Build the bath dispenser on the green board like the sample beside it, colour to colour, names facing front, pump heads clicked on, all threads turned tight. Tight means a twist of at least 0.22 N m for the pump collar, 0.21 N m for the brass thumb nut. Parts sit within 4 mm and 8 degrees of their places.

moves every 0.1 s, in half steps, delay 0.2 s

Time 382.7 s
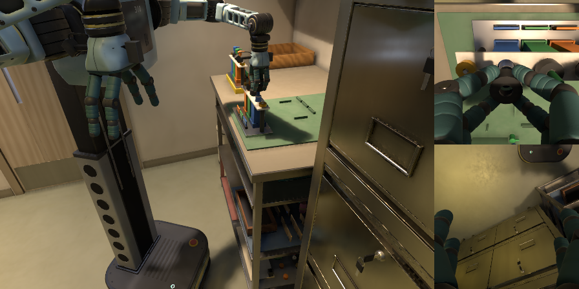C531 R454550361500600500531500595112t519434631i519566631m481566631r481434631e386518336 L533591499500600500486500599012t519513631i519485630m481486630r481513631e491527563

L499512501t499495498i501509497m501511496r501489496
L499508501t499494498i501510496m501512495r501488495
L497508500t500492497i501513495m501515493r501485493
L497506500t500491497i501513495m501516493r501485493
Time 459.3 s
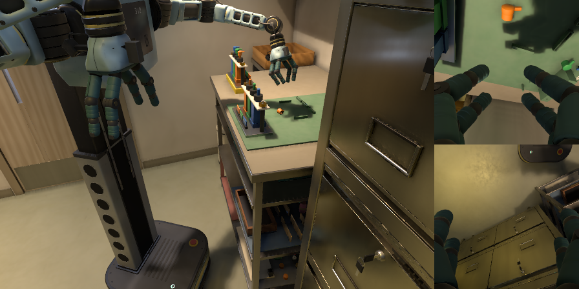C531 R454550361500600500531500595112t519434631i519566631m481566631r481434631e386519336 L564593524520591463588500547036t518526631i519474631m481474631r481526631e482528570

hold
hold
hold
hold
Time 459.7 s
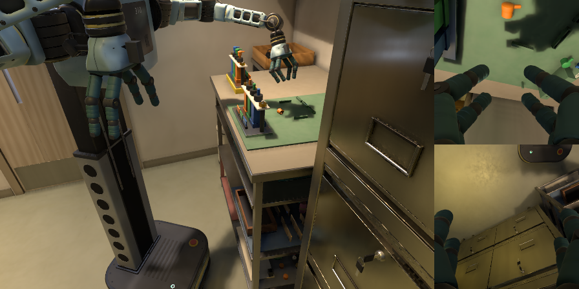C531 R455550361500600500531500595112t519434631i519566631m481566631r481434631e386519336 L564592524520591463588500547036t518526631i519474631m481474631r481526631e482527570

L496498499
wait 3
R497500500
R497506500e500506500 L499506499e501504499
R497520500e500520500 L499518499e501518499
R497536500e501536499 L499536499e501536499
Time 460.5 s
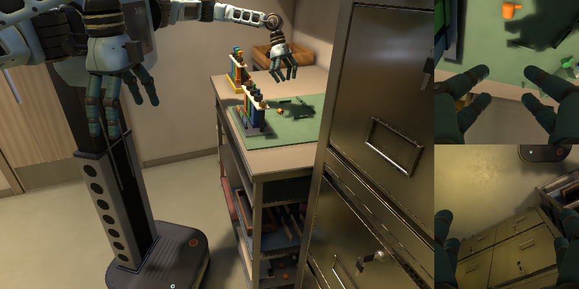C531 R455550361500600500531500595112t519434631i519566631m481566631r481434631e386519336 L564592524520591463588500547036t518526631i519474631m481474631r481526631e482527570

R497554500e500548500 L497552500e501548499
R497560500e499552501 L497560500e501554499
R497560500e499552501 L497558500e501554499
R497554500e500552500 L497554500e501552499
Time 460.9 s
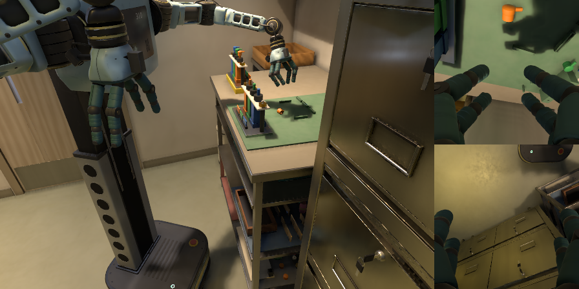C531 R454555361500600500531500595112t519434631i519566631m481566631r481434631e386523336 L564597524520591463588500547036t518526631i519474631m481474631r481526631e482532570

R497552500e501552499 L497550500e500552500
R497550500e503552500 L497550500e500552500
R497552500e503552500 L499550501e500554500
R497554500e501554499 L499554501e501554499
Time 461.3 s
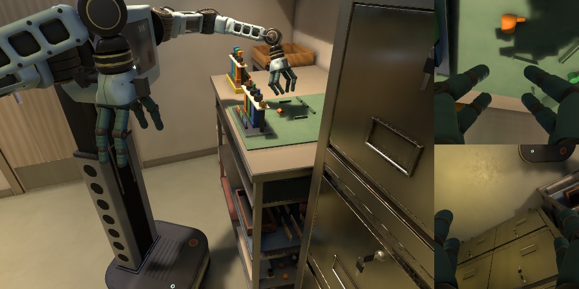C531 R454565361500600500531500595112t519434631i519566631m481566631r481434631e386532336 L564606524520591463588500547036t518526631i519474631m481474631r481526631e482540570

R497552500e503554500 L499552501e501554499
R499550501e503552500 L499550499e500552500
R497540500e507550498 L499538499e499550501
R497526500e507538498 L497524500e499538501
